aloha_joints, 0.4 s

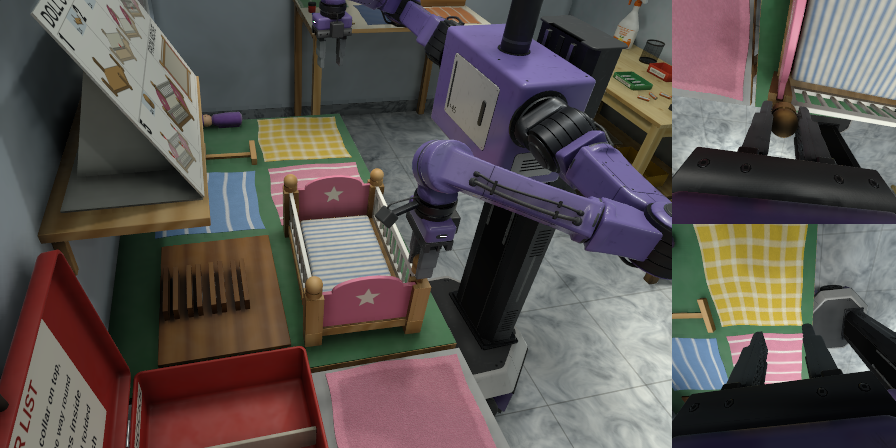R joints 116 92 89 127 -19 -143 -1, 349 -370 252, 0 0 -100, -100 -9 0, 43. L joints 145 90 44 128 55 119 -6, 376 350 169, 0 -1 -100, -7 -100 1, 29. Torso joints 674. Base. Camera 734 933 793, -24 -73 -63, -96 27 5
[2.531, 1.573, 0.767, 2.242, 0.966, 2.082, -0.097, 0.31, 2.022, 1.613, 1.558, 2.222, -0.325, -2.499, -0.017, 0.46, 0.674, 0.000, 0.000, 0.000]

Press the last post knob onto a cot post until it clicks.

[2.520, 1.609, 0.756, 2.253, 0.926, 2.089, -0.115, 0.00, 2.022, 1.614, 1.558, 2.222, -0.326, -2.499, -0.017, 0.46, 0.674, 0.000, 0.000, 0.000]
